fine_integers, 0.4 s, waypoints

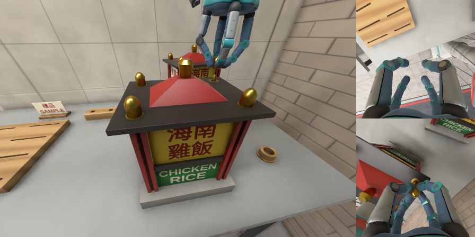R 415 -129 263, -1 6 -100, -23 -97 -5, 12, tips 0 -13 122, 13 0 120, 0 13 122, -14 0 120. L 266 399 317, -1 0 -100, 44 -90 0, 38, tips 0 26 123, 26 0 123, 0 -26 123, -26 0 123. Base. Head -8 35. Camera 164 -12 308, 81 -11 -57, -14 -99 0
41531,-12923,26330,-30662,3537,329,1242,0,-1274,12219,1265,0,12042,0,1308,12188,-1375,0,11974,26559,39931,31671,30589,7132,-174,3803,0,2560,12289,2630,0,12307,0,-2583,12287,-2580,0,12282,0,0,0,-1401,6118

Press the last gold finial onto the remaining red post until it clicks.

41506,-12795,24566,-30663,3533,326,0,0,13,11516,-27,0,11291,0,-532,11097,-206,0,11372,26544,39939,31673,30588,7132,-171,3805,0,2582,12239,2603,0,12260,0,-2591,12245,-2663,0,12243,-3,1,0,-1381,6120
